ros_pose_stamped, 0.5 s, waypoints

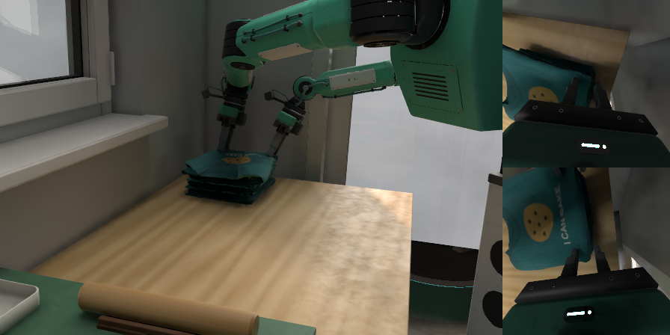R 668 115 852, 10 42 -90, 71 -66 -23, 30. L 769 228 853, -8 26 -96, 71 -66 -24, 30. Base. Camera -681 875 1219, 86 -44 -26, -45 -89 4
right_pose: {position: {x: 0.6676, y: 0.1155, z: 0.8523}, orientation: {x: -0.903, y: -0.369, z: -0.127, w: 0.178}}
right_gripper: {position: 0.0305}
left_pose: {position: {x: 0.7690, y: 0.2279, z: 0.8532}, orientation: {x: -0.912, y: -0.386, z: -0.016, w: 0.138}}
left_gripper: {position: 0.0304}
base: {forward: 0.0000, left: 0.0000, turn_left: 0.000}

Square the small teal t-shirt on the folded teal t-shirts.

right_pose: {position: {x: 0.6762, y: 0.1073, z: 0.8896}, orientation: {x: -0.904, y: -0.378, z: -0.147, w: 0.135}}
right_gripper: {position: 0.0475}
left_pose: {position: {x: 0.7784, y: 0.2202, z: 0.8910}, orientation: {x: -0.915, y: -0.391, z: -0.035, w: 0.095}}
left_gripper: {position: 0.0478}
base: {forward: 0.0001, left: 0.0000, turn_left: 0.000}
